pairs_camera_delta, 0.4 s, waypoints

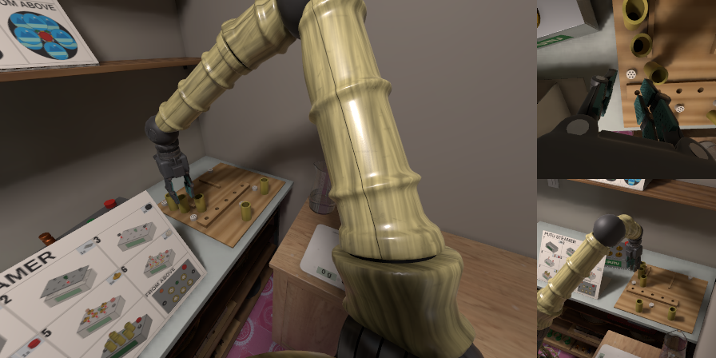R -306 51 690, 0 83 56, 75 -37 55, 41. Base. Camera 572, 0 -83 -56

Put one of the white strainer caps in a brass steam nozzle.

position x=+148 y=-28 z=+58 rotation rx=+0.0 ry=+0.2 rz=-0.3 | base forward=+0 left=+0 turn_left=+0.0
